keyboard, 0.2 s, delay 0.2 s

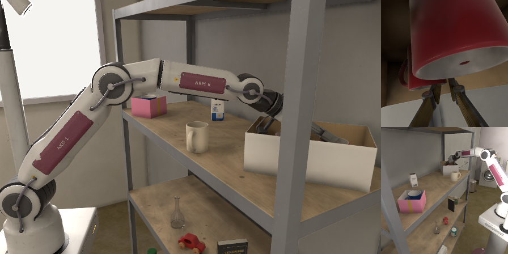R 384 268 781, 86 51 7, -8 0 100, 18. Camera 1460, 0 29 96, 100 1 0

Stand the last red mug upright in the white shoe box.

> a6 r28 z40
